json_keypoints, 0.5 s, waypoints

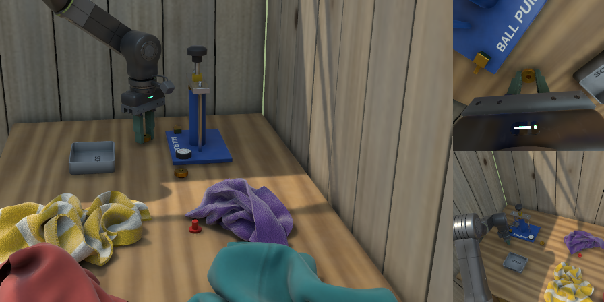R 590 226 17, 0 0 -100, -69 -72 0, 27. Base. Camera 549 -1298 575, 15 92 -37, 99 -16 2
{"arm": {"points": [589.6, 226.1, 137.2, 606.1, 243.0, 17.2, 573.3, 209.0, 17.2]}, "base": [0.0, 0.0, 0.000]}

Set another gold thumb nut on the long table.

{"arm": {"points": [589.8, 226.2, 137.3, 611.6, 248.5, 17.3, 568.3, 203.6, 17.3]}, "base": [-0.1, -0.2, 0.000]}
